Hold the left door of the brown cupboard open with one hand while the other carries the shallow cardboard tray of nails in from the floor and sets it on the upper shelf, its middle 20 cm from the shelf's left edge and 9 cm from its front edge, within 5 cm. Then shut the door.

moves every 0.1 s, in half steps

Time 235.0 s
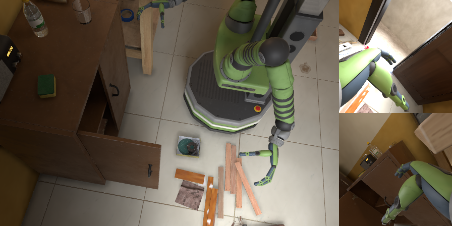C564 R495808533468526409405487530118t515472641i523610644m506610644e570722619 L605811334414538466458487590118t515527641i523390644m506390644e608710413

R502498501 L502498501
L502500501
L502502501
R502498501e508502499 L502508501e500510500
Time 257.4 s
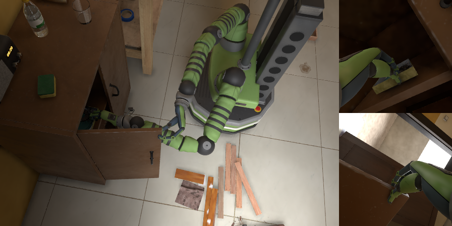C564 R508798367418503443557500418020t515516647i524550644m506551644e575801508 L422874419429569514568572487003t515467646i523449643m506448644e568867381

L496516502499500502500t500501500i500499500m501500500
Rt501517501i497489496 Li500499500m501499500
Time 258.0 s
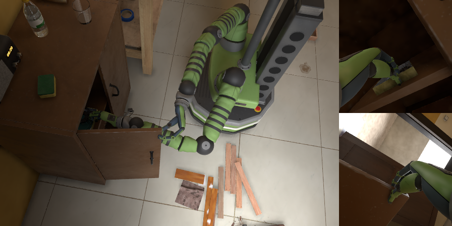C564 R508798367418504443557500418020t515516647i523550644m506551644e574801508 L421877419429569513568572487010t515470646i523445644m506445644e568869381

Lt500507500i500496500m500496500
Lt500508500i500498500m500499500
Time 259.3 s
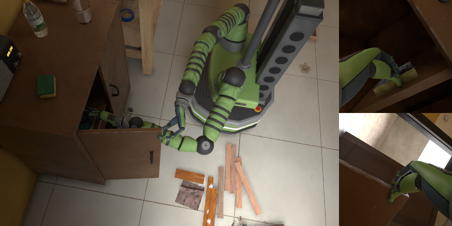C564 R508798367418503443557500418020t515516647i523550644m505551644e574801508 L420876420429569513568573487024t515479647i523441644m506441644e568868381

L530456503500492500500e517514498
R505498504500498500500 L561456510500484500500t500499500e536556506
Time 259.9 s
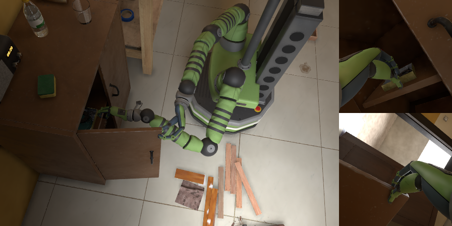C564 R508798368418504443557500418020t515516647i523550644m505551644e574800509 L435871422428569503569573497025t515480647i523440644m506440644e577882384

L588600536501484508500e588576518
L570624534501498508500e589550506
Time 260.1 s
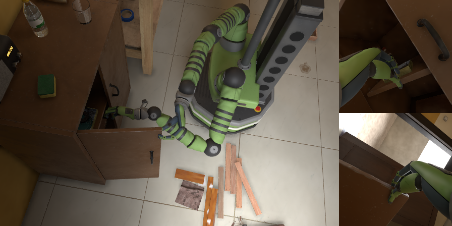C564 R508798368418504443557500418020t514516646i523550644m505551644e574800509 L443878424426567499567574501024t515479647i523440644m506440644e583889386

L561636533501512508500
L563636529501526508500
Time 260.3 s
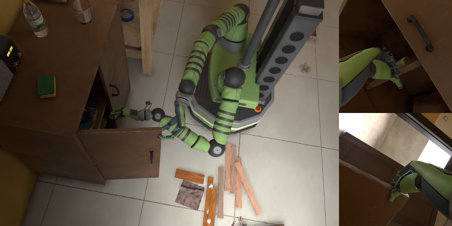C564 R508798368418504443557500418020t514516646i523550644m505551644e574800509 L447887427424565499565576501024t515479647i523440644m506440644e590893386

L571630523501538508500
L582612516501546508500
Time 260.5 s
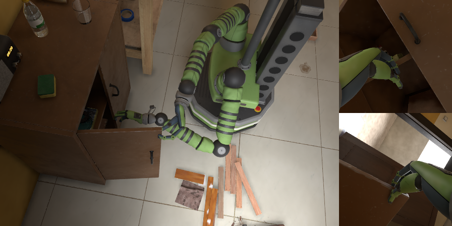C564 R508798368418504443557500418020t514516646i523550644m505551644e574800509 L452898429423564505564577496024t515479647i523440644m506440644e598896387

L592592509501550508500
L603568507502554507500
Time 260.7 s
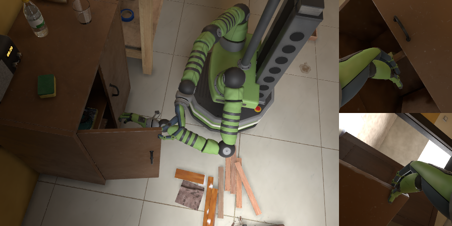C564 R508798368418504443557500418020t514516646i523550644m505551644e574800509 L456904430423562512562578490024t515479647i523440644m506440644e606896386

R503496505 L613548502503554505500
R504496521 L622528499503556505500e578414452
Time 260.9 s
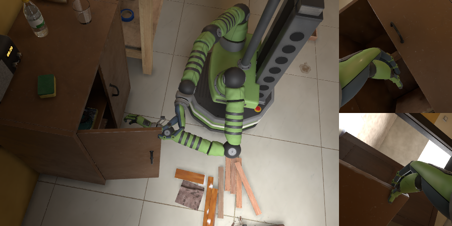C564 R508798368418504443557500418020t514516646i523550644m505551644e574800509 L464909432424561522558580482024t515479647i523440644m506440644e613893384

R501496541500498500500 L628512496502554504500e573404453
R495496575 L630498493502552504500e566400455
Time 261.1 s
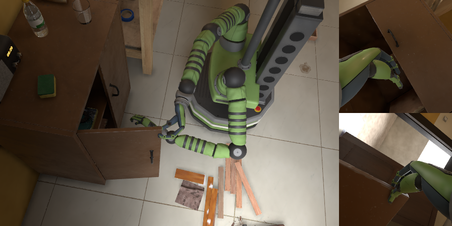C564 R508798369418503443557500418019t514517646i523550644m505551644e573797511 L475912432428559536553581473024t515479647i523440644m506440644e618887381

R485498603500496500500 L626488492503548502500
R477498624500496500500 L606484494503540502500
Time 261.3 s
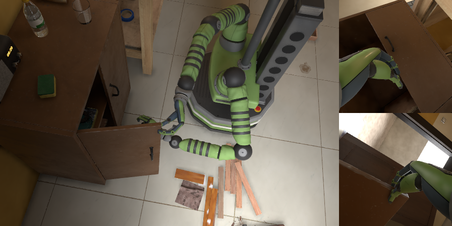C564 R507798375419503442558500419019t514517647i523550644m506551644e571790517 L485912432432558545548581467024t515479647i523440644m506440644e624880378

R468498632 L582484496502532501500
R460498632500496500500 L551488497502520501500
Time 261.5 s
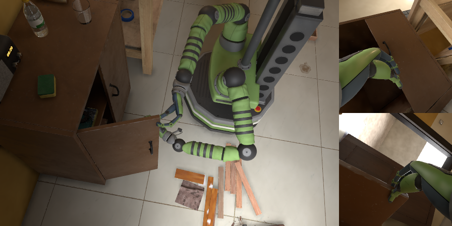C564 R505798385419503441559499419018t514518647i524551645m506552644e567783527 L492911432436557551545582464024t515479647i523440644m506440644e627875376

R453498628i497487494e439466623
R444498624500498500500e432488622
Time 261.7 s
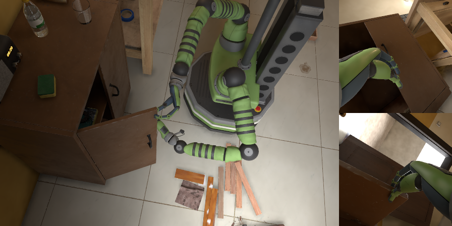C564 R502798394420503440560499420018t514519647i524552645m506552644e563779536 L496910432438557554543582462024t515479647i523440644m506440644e628873376

R436498620502498501500e429506620
R430498615502498501500e424524616 L502496501500502500500
